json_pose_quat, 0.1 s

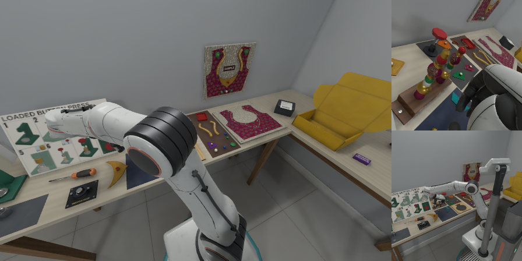R 571 209 81, 5 -3 -100, 23 -97 4, 9, tips 24 45 155, 25 89 157, 9 62 105, -14 57 94, -30 56 84. Base. Camera 16 120 595, 67 -34 -66, -45 -89 0
{"arm": {"position": [0.571, 0.209, 0.081], "rotation": [0.017, 0.993, 0.116, 0.024], "gripper": 0.009, "thumb": [0.024, 0.045, 0.155], "index": [0.025, 0.089, 0.157], "middle": [0.009, 0.062, 0.105], "ring": [-0.014, 0.057, 0.094], "little": [-0.030, 0.056, 0.084]}, "base": [0.000, 0.000, 0.000]}

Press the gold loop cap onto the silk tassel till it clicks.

{"arm": {"position": [0.564, 0.216, 0.043], "rotation": [0.016, 0.998, 0.064, 0.004], "thumb": [0.024, 0.044, 0.155], "index": [0.025, 0.089, 0.156], "middle": [0.008, 0.062, 0.105], "ring": [-0.014, 0.057, 0.093]}}
